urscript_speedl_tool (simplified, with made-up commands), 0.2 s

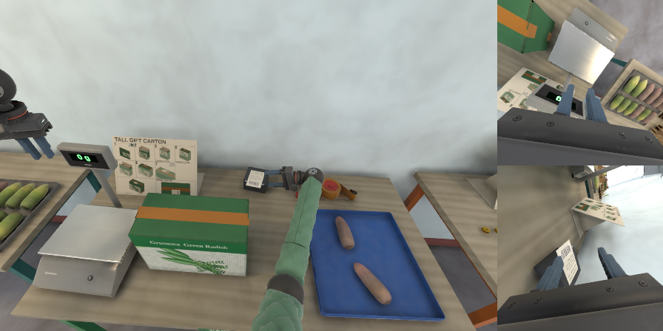R 113 768 744, -92 31 24, -30 -95 8, 65. L -594 434 507, 0 100 0, -98 0 -20, 24. Base. Camera 915, 2 68 74, 100 -2 0

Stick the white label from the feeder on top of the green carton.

right: speedl(in_tool([-0.004, -0.037, 0.032, 0.00, 0.00, 0.00]), a=5)
right: rq_move(194)
left: speedl(in_tool([0.000, 0.000, 0.000, 0.00, 0.00, 0.00]), a=5)
left: rq_move(199)
set_base([0.000, 0.000, 0.00])
